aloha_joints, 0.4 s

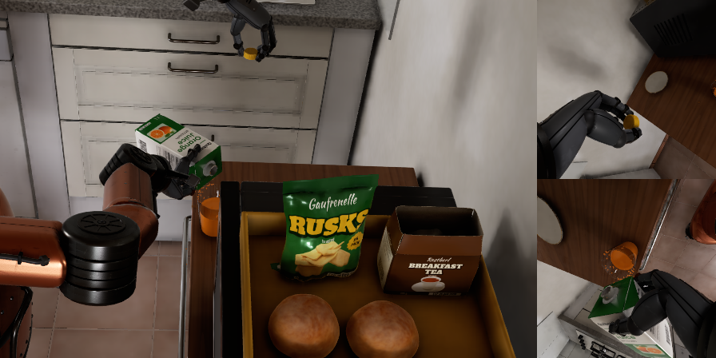R joints 9 87 48 103 31 -37 77, 476 230 1037, 58 81 -4, -7 0 -100, 58, tips 4 5 104, 19 74 105, 4 77 106, -10 80 102. L joints 20 32 -9 81 27 35 -68, 566 390 1181, 1 -1 -100, -95 30 -1, 20, tips 12 -24 104, 17 -57 105, 3 -56 105, -11 -52 102. Torso joints 293. Camera 463 -847 2019, 10 73 -68, 99 -5 9
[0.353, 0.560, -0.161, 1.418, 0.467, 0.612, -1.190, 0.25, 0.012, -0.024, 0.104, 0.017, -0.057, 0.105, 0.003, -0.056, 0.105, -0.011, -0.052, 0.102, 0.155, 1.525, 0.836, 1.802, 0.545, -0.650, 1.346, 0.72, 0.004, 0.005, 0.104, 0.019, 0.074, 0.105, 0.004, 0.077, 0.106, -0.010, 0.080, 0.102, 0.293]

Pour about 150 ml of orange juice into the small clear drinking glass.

[0.352, 0.558, -0.161, 1.420, 0.467, 0.611, -1.190, 0.07, 0.013, -0.036, 0.100, 0.018, -0.048, 0.103, 0.004, -0.051, 0.103, -0.011, -0.052, 0.102, 0.193, 1.540, 0.852, 1.793, 0.561, -0.578, 1.358, 0.54, 0.015, 0.047, 0.094, 0.017, 0.048, 0.102, 0.003, 0.057, 0.103, -0.011, 0.075, 0.102, 0.293]
